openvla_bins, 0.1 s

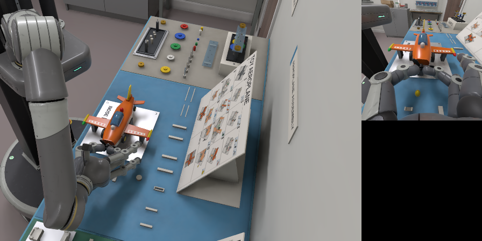R -228 84 1018, 17 -47 87, 98 20 -9, 6, tips 0 -17 159, 30 94 176, 0 12 160, -30 98 176. Base. Camera 887, 7 -66 -75

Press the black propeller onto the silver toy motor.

128 128 128 128 128 128 0 128 128 128 128 128 128 128 128 128 128 128 128 128 128 128
